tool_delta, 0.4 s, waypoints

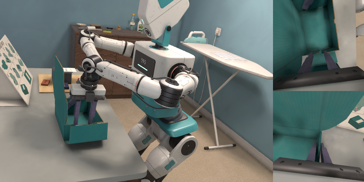R -271 587 1160, -59 76 -27, -41 1 91, 18. L -147 540 948, -8 99 6, 92 5 39, 48. Base. Camera 625, 5 37 93, 99 -14 0

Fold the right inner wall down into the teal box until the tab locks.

R500504503499500500491 L496503519498499500508 B500500500
